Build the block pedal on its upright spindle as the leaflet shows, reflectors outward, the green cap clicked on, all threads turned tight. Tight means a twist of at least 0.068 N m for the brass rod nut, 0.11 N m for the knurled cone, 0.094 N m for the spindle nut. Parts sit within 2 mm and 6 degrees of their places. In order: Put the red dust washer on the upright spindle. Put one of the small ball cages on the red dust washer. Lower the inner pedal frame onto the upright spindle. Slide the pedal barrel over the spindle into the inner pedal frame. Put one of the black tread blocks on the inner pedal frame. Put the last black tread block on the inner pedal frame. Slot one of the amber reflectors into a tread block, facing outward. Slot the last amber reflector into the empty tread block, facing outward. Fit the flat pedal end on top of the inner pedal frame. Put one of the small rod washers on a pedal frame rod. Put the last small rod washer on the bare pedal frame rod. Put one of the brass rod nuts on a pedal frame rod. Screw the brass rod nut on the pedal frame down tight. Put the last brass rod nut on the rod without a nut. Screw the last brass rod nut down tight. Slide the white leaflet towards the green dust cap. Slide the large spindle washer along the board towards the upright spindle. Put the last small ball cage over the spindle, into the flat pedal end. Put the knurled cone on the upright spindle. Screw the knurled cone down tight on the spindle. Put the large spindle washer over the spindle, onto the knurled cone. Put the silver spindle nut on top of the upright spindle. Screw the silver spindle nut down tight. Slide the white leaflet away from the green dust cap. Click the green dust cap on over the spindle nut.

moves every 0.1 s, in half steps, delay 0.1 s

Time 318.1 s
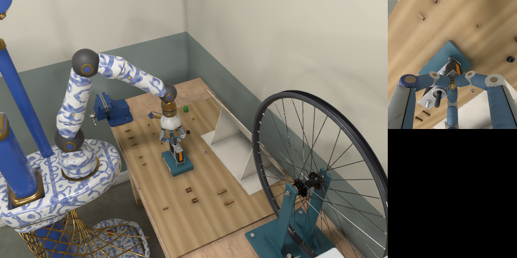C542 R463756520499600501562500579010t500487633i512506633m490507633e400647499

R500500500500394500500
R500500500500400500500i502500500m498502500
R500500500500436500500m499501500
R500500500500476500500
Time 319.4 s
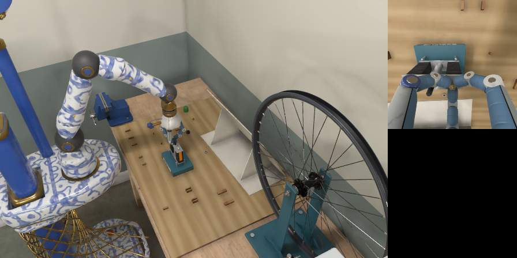C542 R463756520499600500524500597007t500489633i510505633m489507633e401647498

R501502498498604499500t500505496i492497494m508495494
R500500500498604499500t500505497m507495495
R500500500500596500500
R500500500500562500500
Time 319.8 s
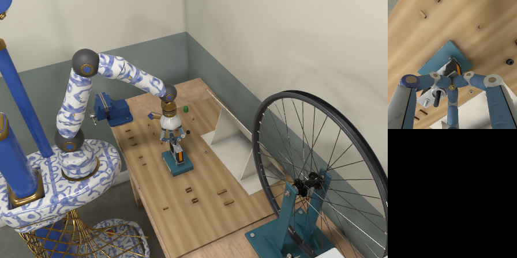C542 R463756520500600500578500562006t500489632i510505633m490507633e400647500

hold
R501500498500504500500
hold
Rt500503497i494498496m505496496
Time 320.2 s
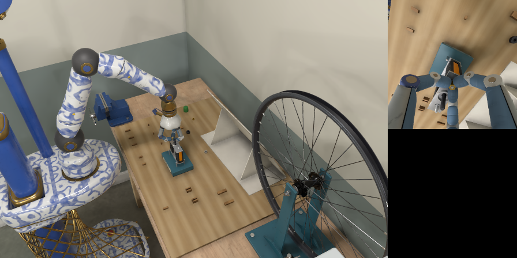C542 R464756520500600500592500538006t500489632i510505633m491507633e400647501

R500502500500496500500t500501499i498499499m502498499
R500502500500488500500t500499500i501500500m499500500
R500500500502452501500t500499500i501501500m499501500
R500500500502416501500t500498500i502501500m498502500
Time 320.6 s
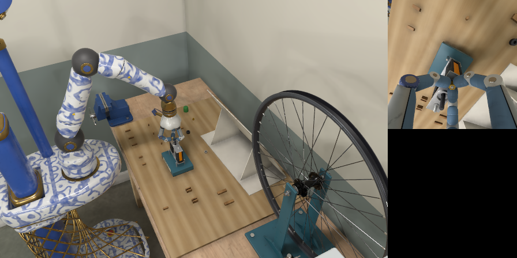C542 R463756520500600500589500545008t500488632i510505633m490506633e400647501

R501500498500398500500t500497500i502501500m498502500
R500500500500394500500i503501500m497502500
R500500500500394500500t500498500m498501500
R500500500500402500500t500499500i502501500
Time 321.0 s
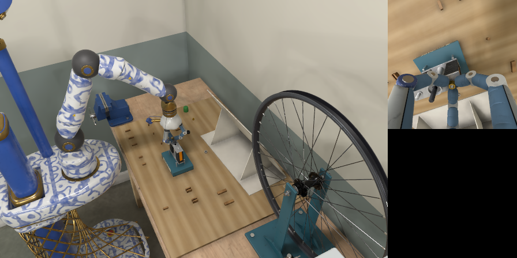C542 R464756520500600500536500593013t500485632i513506633m488508632e400647498

R500500500500438500500t500501500
R500500500500476500500
Ri499500500
Rt500499501i499500500
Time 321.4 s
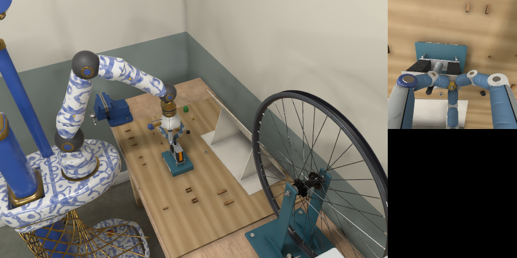C542 R463756520500600500499500600014t500486632i514507633m487509632e401647497

Rt500501501i497499500m502498500
R502502501502504501500t500504501i495498500m504497500
R502502501502506501500m504497500
R502502501500508500500t500504501i495498500m504497500
R502502501500516500500t500499500i499499499m501499499
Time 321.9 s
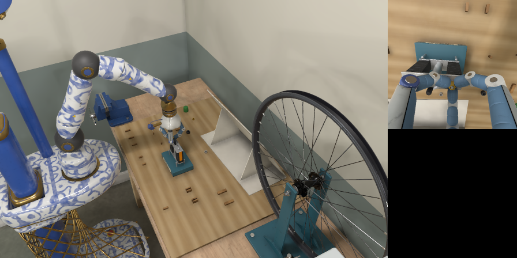C542 R463756520499600500500500600008t500489632i510506633m489507633e401647497

R502502501500548500500t500501498i496498497m504497497
R502504501500582500500t500504497i494496495m506496495
R500502500500600500500t500505497i493497495m507495495
R501500498500604500500t500505497m506495495
